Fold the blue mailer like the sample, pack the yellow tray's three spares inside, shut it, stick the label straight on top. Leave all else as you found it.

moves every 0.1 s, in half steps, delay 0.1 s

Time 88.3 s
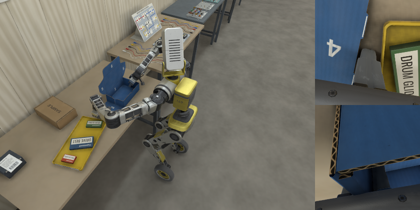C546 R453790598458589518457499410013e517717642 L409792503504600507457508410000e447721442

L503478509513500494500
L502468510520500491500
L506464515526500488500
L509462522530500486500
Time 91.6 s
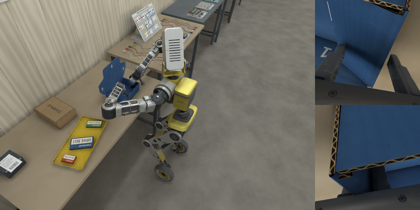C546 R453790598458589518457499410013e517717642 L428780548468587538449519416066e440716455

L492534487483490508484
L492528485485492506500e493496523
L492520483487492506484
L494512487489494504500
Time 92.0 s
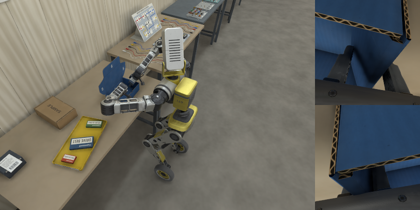C546 R453790598458589518457499410013e517717642 L427786545460588526455506411030e437716462

L492506487491496503500
L492506489494496501500
L493504491494498501482
L493504493
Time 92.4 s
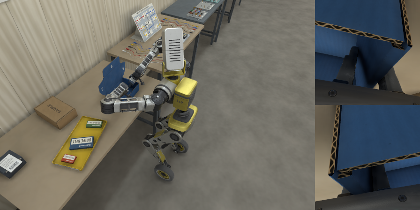C546 R453790598458589518457498410013e517717642 L427786544458588522457502410025e437716464

hold
hold
L493506495496498501490
L495506495496500501490
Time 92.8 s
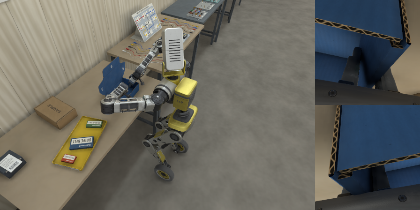C546 R453790598458589518457499410013e516717642 L427786544459588522457502410020e437716464

L495504495493500503490
L494502497493500503500
L494500497
L494498497
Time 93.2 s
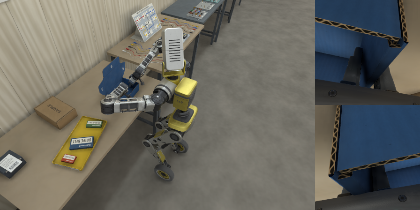C546 R453790598459589518457499410013e516717642 L427786543458588521457502410017e437716464

L496498499496500501492
L496498499498500502492
hold
hold
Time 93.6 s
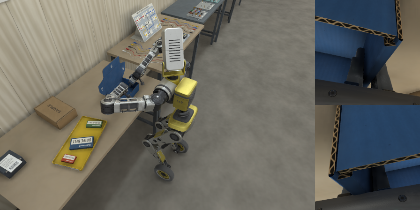C546 R453790598459589518457499410013e516717642 L426785543458588521458501409010e437715464

hold
L499518504
L499532504
L500540502
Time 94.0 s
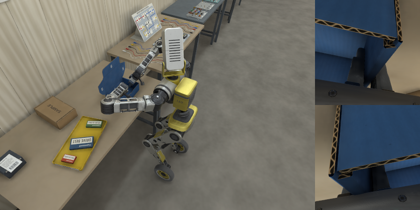C546 R453790598458589519457499410013e516717642 L426786543457588521458500409010e437716464

L500550500499500496508
L500552500499500496508
L500542500
L498542500
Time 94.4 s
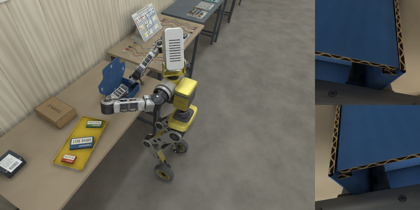C546 R453790598458589519457499410013e516717642 L426790543457588520457500409010e436718465

L498546500
hold
L496544499
L496544499502500502500
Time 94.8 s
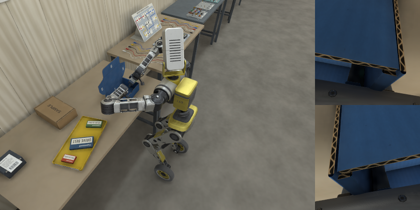C546 R453790598458589519457499410013e516717642 L426790542459589519458500409010e436718465

L496544499502500502510
L496544499502500502503
L496542499501500504497
L494542499
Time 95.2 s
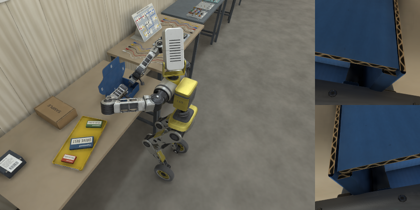C546 R453790598458589519457499410013e516717642 L427790543460590520457501410013e436718465

hold
L494542499501500506497
hold
hold
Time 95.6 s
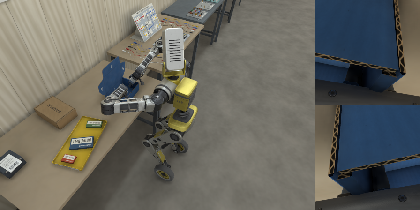C546 R453790598458589519457499410013e516717642 L427791543461590520457501410014e436718465

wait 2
R499516504 L492528497
R500510502 L494516497
R498504500504500503500 L492504497
R497500495504498503495 L491496495501500508494
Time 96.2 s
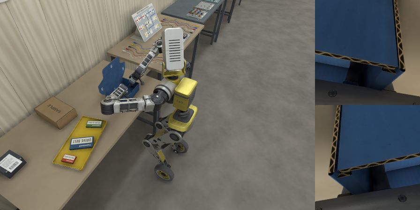C546 R453790598459589519457499410013e516717642 L427790543461590520457501410014e437718464

R487500478 L483496479
R476502458 L476500460501500504500
R472502445 L471500449
R474502446500500502497 L471500449502500502497e524498449
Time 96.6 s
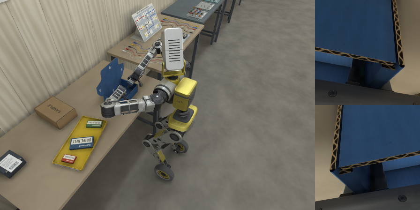C546 R449789592458589520457500410010e512717638 L423789536459589520457500410009e438718459

R473502448 L473500451
R473504448 L473502451
R471504447 L471502451
R473504451 L475502454
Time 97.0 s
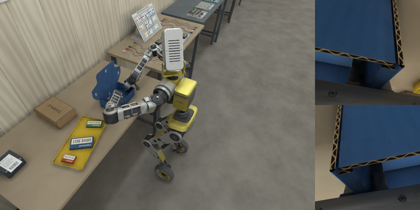C546 R444789582458588520457500410009e503719629 L418789527458589520456500410009e444718447

R484504469 L484502471
R496498487500500500506 L495496491500498502506
R511474494 L511472496
R522444489498498500511 L522444491500500500511
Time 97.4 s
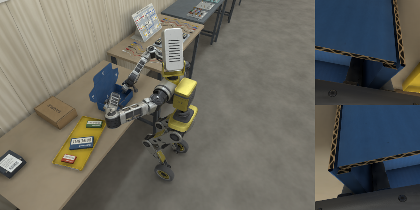C546 R441789575458589520457500410015e499719624 L415788520458589520457500410015e448720441

R532430491497500495500 L527428482499500494500
R535426493494500487500 L530426478494500487500e519476481
R541420496488500472500 L531420470486498474500
R548418501483504465500 L533418469483496463500
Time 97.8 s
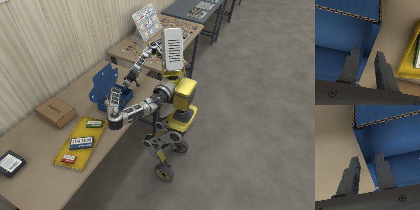C546 R448773573464592517457500410024e502711626 L421773516464592517457500410024e452716436

R554444520482526473500 L533442485493478469500
R555472540486548488500 L532472503499454482500
R557488551491560495500 L532488513502444488500
R557492553490562497500e548488542 L532490513501442490500e488476525
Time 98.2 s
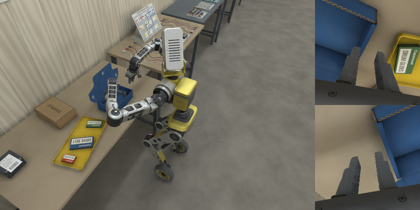C546 R460762579482598511437497423024e508706632 L428762514480598507479503402024e451711438

R555492551490562497500 L530492513503442490500e490472525
R555490551490560497500 L530490515503442490500e489482523
R555490551490560497500 L532490515503442490500e491482523
R555490549490560497500 L532490513503442490500
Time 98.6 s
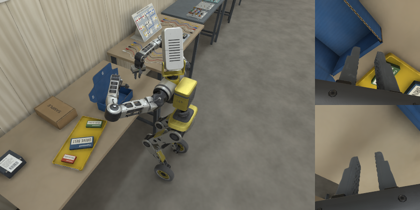C546 R472760590489599510409494459024e520704641 L435760517485599502522505403024e449706443

R555490549491562495500 L532490513503442490500
R555490549491562495500 L532490515504442488500
R555490549490560497500 L532490515504442488500
R555488551490560497500 L532488515503444490500
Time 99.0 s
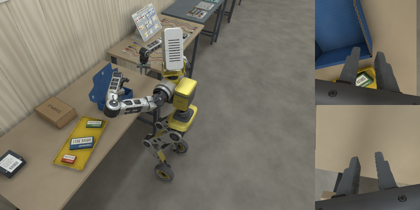C546 R484758600496600506400495505024e534705649 L442757520493600499561504421024e447703447

R555488549490560497500 L532488515503444490500e500480514
R550490544490556497500 L528490514503446490500
R530494527494536497500 L517494509501466494500
R511498510 L506498503500488498500
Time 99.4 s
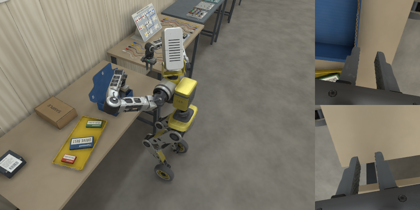C546 R495755610499600500411499546024e551708654 L448755523500600500587500451024e447699450

L500500500
hold
hold
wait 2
R502500500 L502500498
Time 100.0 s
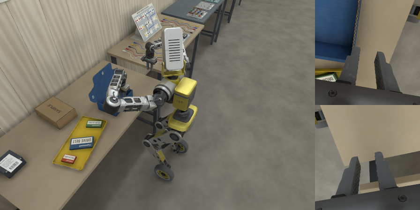C546 R496755611499600500412500547024e553708654 L448755523500600500588500453024e447699451

hold
hold
hold
B498500503
B492500511
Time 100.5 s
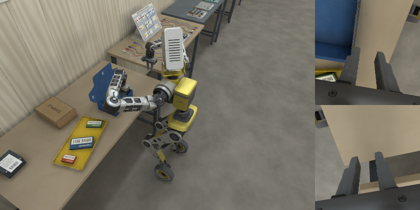C546 R496755611499600500412500547024e553708654 L449755523500600500588500453024e447699450

L500500500 B483500524
B474499536
R501498496 B466498547
L502500498 B459498557
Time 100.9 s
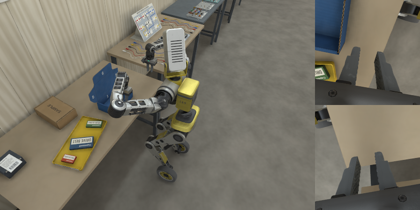C546 R496755604500600500409500541024e551708652 L455755514500600500591500459024e458699441

B454498565
L501498496 B450497571
R500500500 B447496575
B446496576
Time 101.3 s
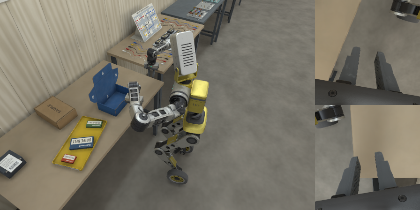C546 R500755586500600500403500523024e545708643 L477755489500600500597500477024e494699418

B447496576
B449496573
B452497568
B457498561
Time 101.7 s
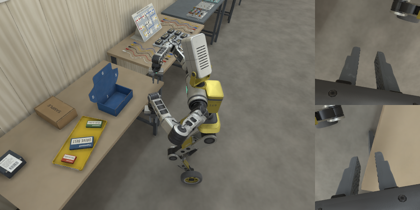C546 R510755565500600500400500501024e540708631 L509755465500600500600500499024e542699401

B463498552
L498502502 B471498542
B479499530
R498502502 B488500518
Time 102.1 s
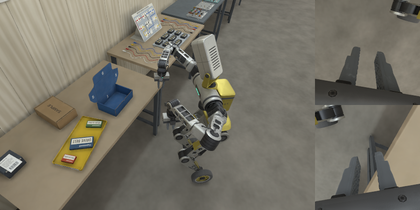C546 R520755553500600500401499484024e538708622 L535755454500600500599500516024e578699396

L498500502 B497500508
R500502502 B507500507
B519501516
R498500500 B530501527
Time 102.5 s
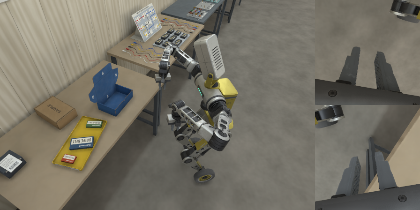C546 R520755550499600499402499480024e536708620 L540754452500600500598500520024e584699395

R496500497 B540501538
B549502546
R498500498 L500502498 B556503553
B562503558
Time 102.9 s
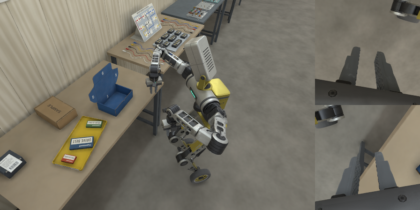C546 R501755536500600499405499470024e510708607 L531754441500600500595500530024e581699389

B565504561
B566504562
B565504561
B562503558
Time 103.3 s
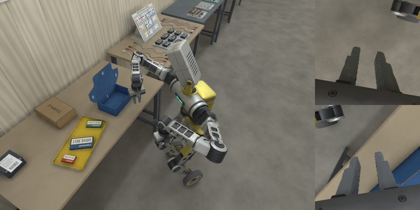C546 R473755508500600499412500453024e468708579 L519755419500600500588500547024e579699378

B557503554
B551503548
B542502540
B532501530
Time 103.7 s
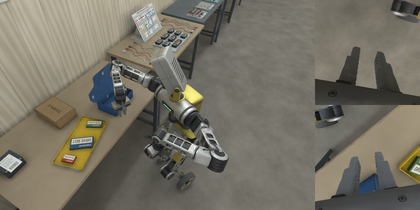C546 R452755478500600500420500439024e436708548 L512755398500600500580500561024e578699367

L500498502 B522500520
B511500510
R502500502 B502500500
B500500491
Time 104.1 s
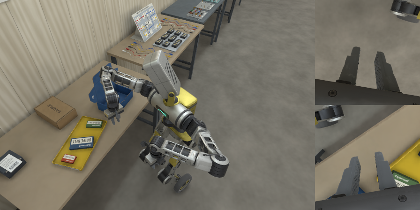C546 R444755464500600500425500434024e424708533 L510755389500600500575500566024e577699363

B502500483
B504500475
R498500502 L498500500 B505500468
B506500460
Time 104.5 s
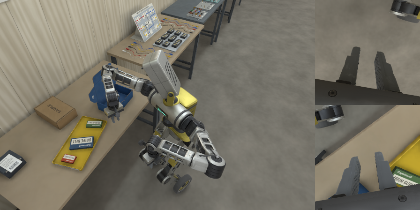C546 R443755469500600499422500438024e426708539 L505755391500600500578500562024e571699361

L498500502 B507499453
B508499447
B509500441
B509500435
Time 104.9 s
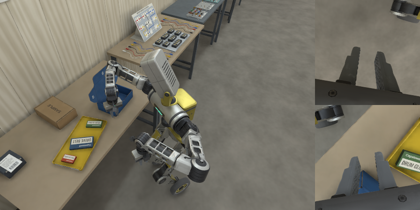C546 R441755479500600499415500447024e433708553 L493755394500600500585500553024e552699356

B510499431
B510499427
R500500502 B511499423
L500500500 B511499420
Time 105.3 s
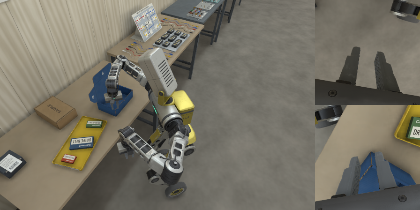C546 R439755497500600499406499465024e446708571 L473755403500600500594500535024e522699354

B511499418
B512499417
B512499417
B512499417
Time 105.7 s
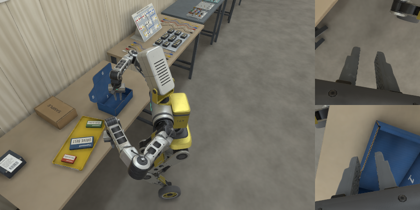C546 R441755518500600499401499489024e467708589 L452755419500600500599500511024e487699360

B511499418
B511500421
B511500424
B510499427
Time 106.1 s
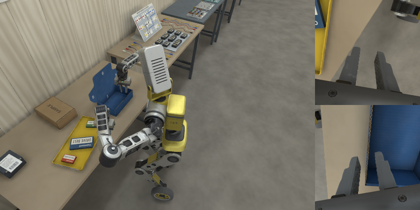C546 R450755541499600500401499517024e491708601 L433755443500600500599500483024e454699374

B510499430
B509499435
B508500441
B507500447
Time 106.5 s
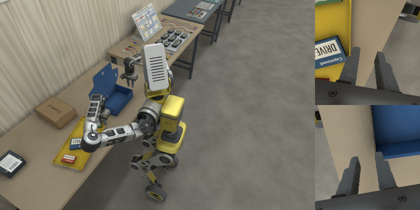C546 R461755556499600500407499538024e514708606 L423755464500600500593500462024e429699392

B507500453
B506500460
R498500500 B505500468
R498500498 L500500498 B503500476
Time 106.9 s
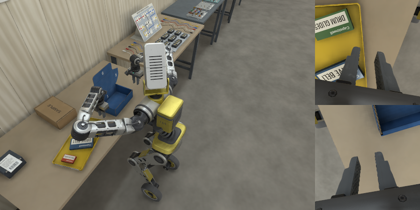C546 R471755565499600500414500551024e530708606 L420755479500600500586500449024e415699407

B502500483
L500500498 B501500491
hold
hold
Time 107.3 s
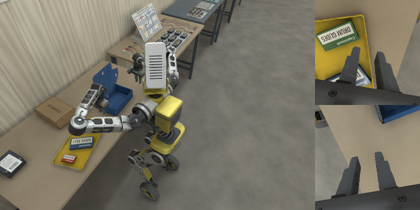C546 R474755568499600500417500555024e536708606 L419755485500600500583500445024e410699413

L475514464500522500500
L450526430500546500521
L440532412500556500500
L440530414500556500531
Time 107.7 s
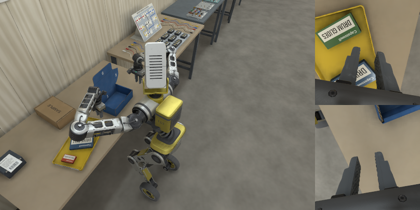C546 R474755568499600500417500555024e535708606 L414758477500600500573500432036e412705405

L440532416498554500500
L440532416498556502540
L440532416500556502540
L445528421500552500513
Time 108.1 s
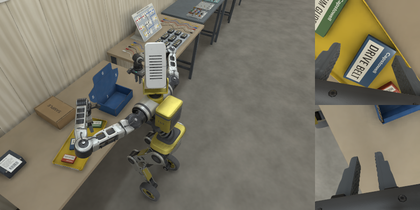C546 R474755568499600500417500555024e535708606 L401764459500600500539500408096e421717390

L465518450498532500500
L486506484498512502500
hold
L502498502
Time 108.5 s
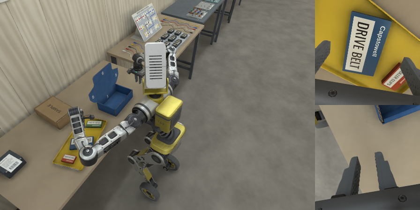C546 R474755568499600500417500555024e535708606 L393769448500600500516500401109e426722385

L498504500
L478538497
L460572494500500500496
R500500500 L464584495
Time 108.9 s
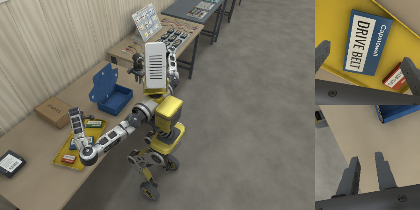C546 R474755568499600500417499555024e535708606 L391772448500600500516500401109e425722385

L481578495
L492562499
L498546500
L500524500e500496502
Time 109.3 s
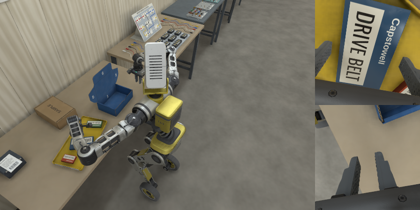C546 R474755568499600500417500555024e535708606 L386788447500600499515499401105e424723387

L500508500502500500495e502496500
Le502498500
hold
hold
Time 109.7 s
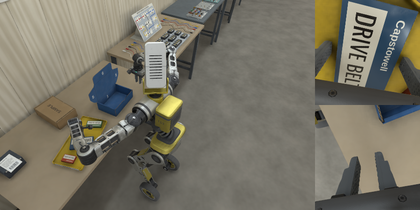C546 R474755568499600500417500555024e536708606 L386792447500600500515500401105e423723387

hold
hold
L500500500500500500495
hold
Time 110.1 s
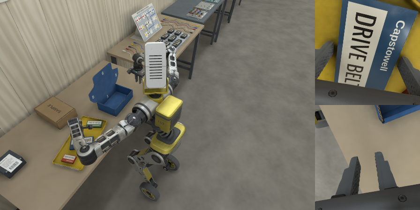C546 R474755568499600500417500555024e535708606 L386791447500600500515500401100e423723387

L500500500500500500495
hold
L500500500500500500495
hold
